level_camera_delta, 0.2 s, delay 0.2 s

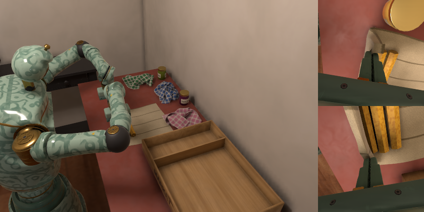R -193 829 931, 1 100 -1, 93 -1 36, 2. L -256 829 1100, 0 100 0, 94 0 35, 2. Base. Camera 906, 0 60 80, 100 1 0

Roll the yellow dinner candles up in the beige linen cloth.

R524518509500500500501 L523518509500500500501 B500500500
